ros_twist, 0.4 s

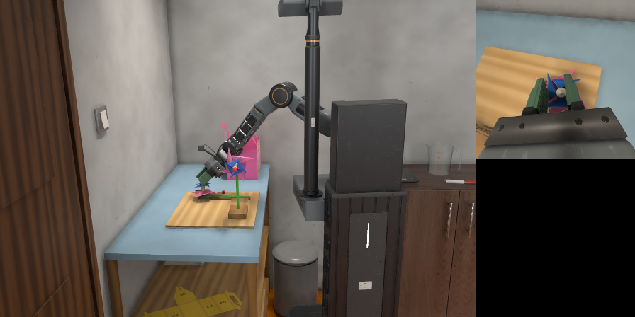R 248 586 103, -17 74 -65, 97 23 1, 30. Base. Camera -1595 467 700, 96 -2 -27, -3 -100 -3

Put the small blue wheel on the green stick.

twist: {linear: {x: 0.001, y: -0.003, z: 0.024}, angular: {x: 0.00, y: 0.00, z: 0.00}}
gripper: {position: 0.030}
cmd_vel: {linear: {x: 0.000, y: 0.000}, angular: {z: 0.000}}
